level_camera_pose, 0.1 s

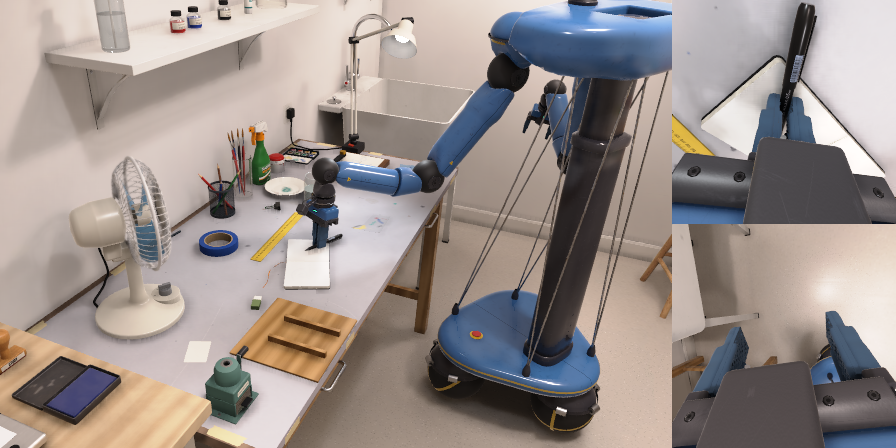R 824 799 2240, -2 90 43, 94 16 -30, 80. L -30 878 1473, -7 100 -6, 63 0 -77, 9. Base. Camera 1660, 1 48 87, 100 -2 0
R706700810498590543594516470080 L492719618493600494563500423009 B500500500

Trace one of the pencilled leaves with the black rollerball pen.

L492718619493600494563500423000
